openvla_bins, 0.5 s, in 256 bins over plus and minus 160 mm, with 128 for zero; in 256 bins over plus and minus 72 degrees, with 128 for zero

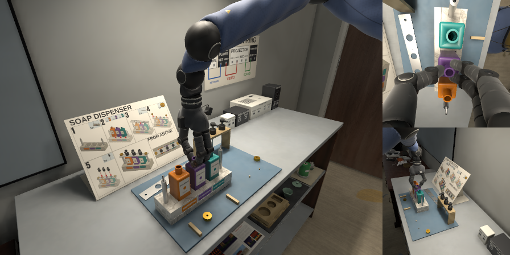R 8 98 651, 4 91 41, 65 29 -70, 8, tips 0 -14 175, 15 17 177, -15 17 177. Base. Camera 1341, -3 -91 -42

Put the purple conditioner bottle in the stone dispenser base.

128 122 125 128 128 128 0 128 115 134 128 138 132 128 138 132 128 128 128
